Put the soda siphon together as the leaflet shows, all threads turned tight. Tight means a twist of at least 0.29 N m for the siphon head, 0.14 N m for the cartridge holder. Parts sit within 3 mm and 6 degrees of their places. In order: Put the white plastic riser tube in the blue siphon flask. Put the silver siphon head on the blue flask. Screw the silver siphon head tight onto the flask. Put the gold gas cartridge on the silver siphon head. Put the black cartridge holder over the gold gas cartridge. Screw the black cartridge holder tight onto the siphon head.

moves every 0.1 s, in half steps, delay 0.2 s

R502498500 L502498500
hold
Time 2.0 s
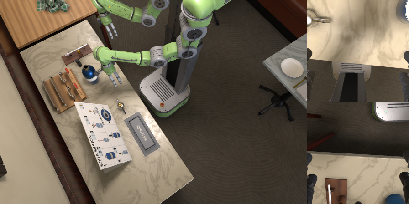C570 R421795498500600500562500421126t518426647i518574647m482574647r482426647e494755491 L433794406500600500438500579126t518574647i518426647m482426647r482574647e508748412

Re496512501 Le498498500
hold
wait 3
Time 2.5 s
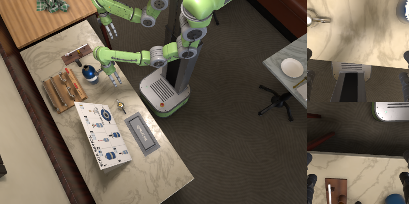C570 R421795498500600500562500421126t518426647i518574647m482574647r482426647e493757491 L433794406500600500438500579126t518574647i518426647m482426647r482574647e508748412

B500499502
B500494510
B501485523
B502476538
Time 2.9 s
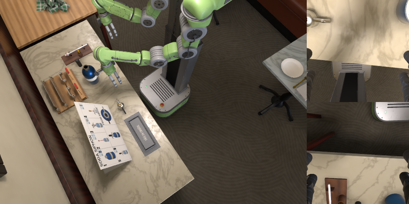C570 R421795497500600500562500422126t518426647i518574647m482574647r482426647e493757491 L433794406500600500438500578126t518574647i518426647m482426647r482574647e508748412

B503469550
R495504507 L495500507 B504463559
B505458567
B506455573
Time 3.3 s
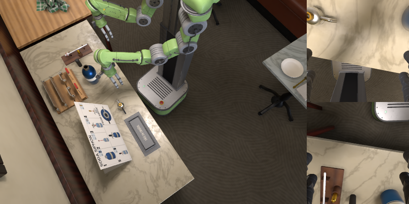C570 R408795490500600500573500432126t518426647i518574647m482574647r482426647e481757495 L434794401500600500427500568126t518574647i518426647m482426647r482574647e507748418

B506453576
B506454575
B505456572
B505459567
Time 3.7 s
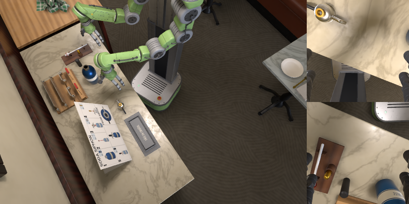C570 R393795478500600500585500447126t518426647i518574647m482574647r482426647e466757496 L435794396500600500415500553126t518574647i518426647m482426647r482574647e504748425

B504463559
B503470549
B502478537
B501486523
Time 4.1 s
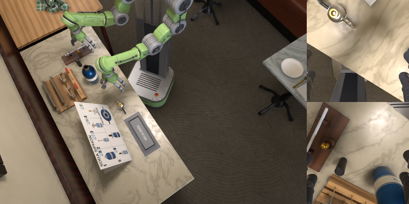C570 R380795463501600500593500464126t518426647i518574647m482574647r482426647e448757495 L437794390500600500407500536126t518574647i518426647m482426647r482574647e500748433

B501494510
hold
hold
hold
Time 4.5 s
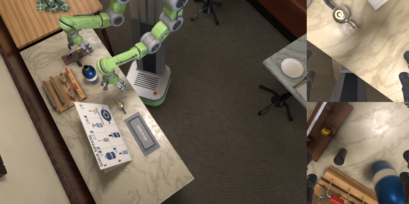C570 R377795458500600500595500470126t518426647i518574647m482574647r482426647e441757493 L438794388500600500405500530126t518574647i518426647m482426647r482574647e498748435

hold
hold
hold
hold
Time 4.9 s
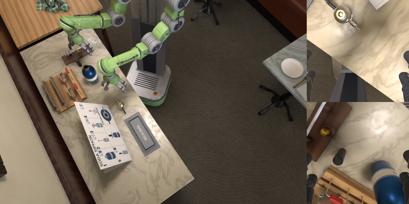C570 R378795458500600500595500470126t518426647i518574647m482574647r482426647e441757493 L439794388500600500405500530126t518574647i518426647m482426647r482574647e498748435

hold
hold
R496498501500494500500t500505500i500495500m500495500r500505500
R484498502500488500500t500511500i500489500m500489500r500511500
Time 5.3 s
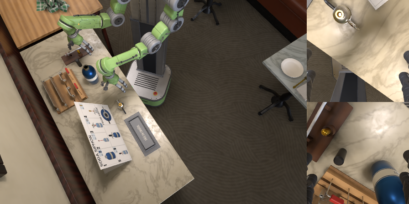C570 R377795458500600500595500470126t518426647i518574647m482574647r482426647e441757493 L438794389500600500405500530126t518574647i518426647m482426647r482574647e498748435

R472500502500480500500t500511500i500489500m500489500r500511500e479486488 Le500502500
R462500504502474498500t500509499i500489499m500489499r500511499
R452500505502466498500t500507500i500489500m500489500r500511500
R444500504500458498500t500505500i500489500m500489500r500511500
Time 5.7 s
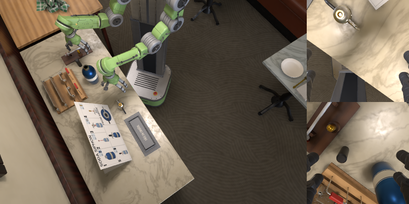C570 R372795458502600501599499483106t518439647i518561647m482561647r482439647e437754490 L438794388500600500405500530126t518574647i518426647m482426647r482574647e498748435

R440498505500452498500t500506500i500488500m500488500r500512500
R440498507502448498500t500507500i500489500m500489500r500511500
R445500510502448498500t500508500i500489500m500489500r500511500
R451502511501448496500t500508500i500488500m500488500r500512500
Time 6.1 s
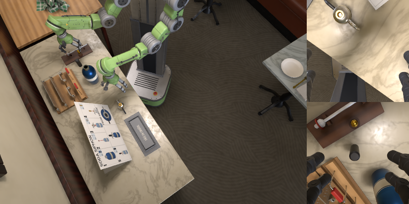C570 R360795459504600502599496513087t518445647i518549647m482549647r482451647e429753487 L438794388500600500405500530126t518574647i518426647m482426647r482574647e498748435

R456502512499448496500t500508500i500488500m500488500r500512500
R457500511499446496500t500509500i500489500m500489500r500511500
R458502513499446494500t500509500i500495500m500495500r500505500
R460504513498448492500t500511500i500496500m500496500r500504500
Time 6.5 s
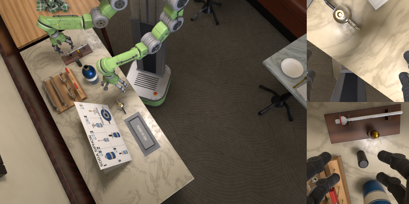C570 R348796461507600504584492554061t518457647i518533647m482533647r482467647e416748483 L438794389500600500405500530126t518574647i518426647m482426647r482574647e498748435

R462506513498448492500t500504500
R464508514498448492500t500508498i500484496m500484496r500516496
R464510514498448492500t500502500i500499500m500499500r500501500
R467510516496450491500t500505500
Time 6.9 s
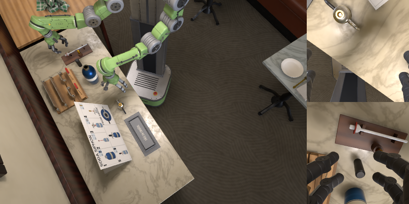C570 R340798464511599506560488579048t518465647i518530647m482530647r482470647e408745481 L438794388500600500405500530126t518574647i518426647m482426647r482574647e498748435

R467512516496450491500
R468516513496448491500
R473520508496448491500i500501500m500501500r500499500e459478493 Le498502498
R477524505493450489500
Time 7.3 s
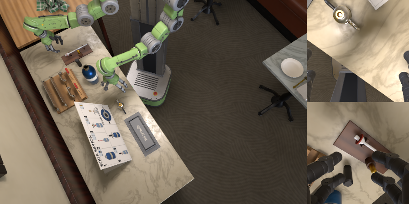C570 R332801467517598510520487597042t518471646i518529647m482529647r482471647e396740480 L438794389500600500405500530126t518574647i518426647m482426647r482574647e498748435

R480530500493450489500
R483534498493450489500
R490538490494450491500
R493540487494452491500
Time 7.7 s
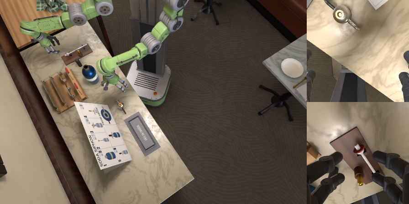C570 R327808467522597513482491598042t518471646i518529647m482529647r482471647e388737478 L438794389500600500405500530126t518574647i518426647m482426647r482574647e498748435

R495538489494458491500
R497532488494466493500
R498522492495476495500
R501514496495484497500e490508494
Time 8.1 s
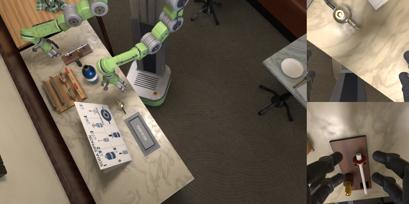C570 R325817465525596516452498587042t518471646i518529647m482529647r482471647e382736475 L438794388500600500405500530126t518574647i518426647m482426647r482574647e498748435

R502506500498492500500e498512498 Le498494498
hold
hold
R504498501500500500500
